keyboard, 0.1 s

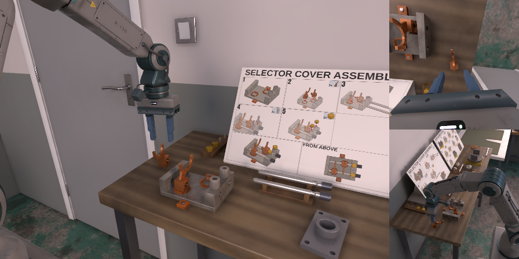R -109 278 694, 1 100 0, -94 1 33, 46. Base. Camera 373, -2 35 94, 100 5 0

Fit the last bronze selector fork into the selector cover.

-
